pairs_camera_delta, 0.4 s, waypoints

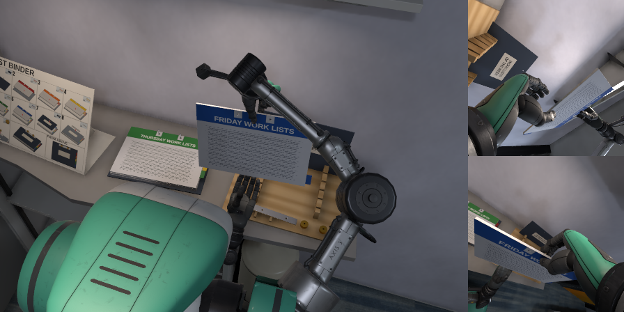R 51 -96 1051, 3 71 71, 33 -67 66, 0, tips 15 40 124, 26 52 125, 6 54 124, -10 43 56, -22 42 50. L 25 74 1209, 22 -72 -66, -17 64 -75, 40, tips 15 -19 124, 21 -74 125, 4 -74 125, -13 -75 121, -27 -77 109. Base. Camera 2050, 5 -63 -77

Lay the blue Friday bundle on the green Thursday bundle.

R: position x=+0 y=+0 z=-1 thumb thumb_x=+6 thumb_y=+35 thumb_z=-20 index index_x=-7 index_y=-18 index_z=-10 middle middle_x=-1 middle_y=-16 middle_z=-10 ring ring_x=+0 ring_y=+0 ring_z=+0 little little_x=+1 little_y=-1 little_z=+0 | L: position x=-10 y=-33 z=-34 rotation rx=-0.1 ry=-3.9 rz=-1.4 grip=-16 thumb thumb_x=+0 thumb_y=-8 thumb_z=+0 index index_x=+0 index_y=+9 index_z=+0 middle middle_x=+0 middle_y=+9 middle_z=+0 ring ring_x=+0 ring_y=+9 ring_z=+0 little little_x=+0 little_y=+6 little_z=+0
